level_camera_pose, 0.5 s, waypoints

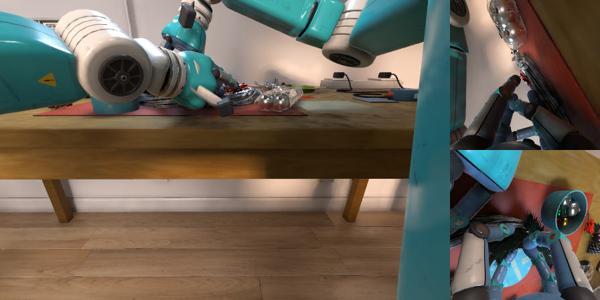R -116 30 410, -42 89 -17, -75 -23 62, 21, tips 0 -28 121, 5 0 113, 0 6 113, -27 0 121. L -2 34 389, 56 21 80, 20 91 -37, 0, tips 0 -21 112, 18 0 131, 0 -25 131, -15 0 129. Camera 73, 0 38 92, 100 0 0
R471508353458589483425477562021t500500500i500500500m500500500r500500500 L500508347556521580520591463000t500500500i500500500m500500500r500500500

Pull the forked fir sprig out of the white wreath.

R473508353459589482424477561006t500528486i488500491m500486490r538500475 L500510347555522580520590461000t500496497m500504500r481500504
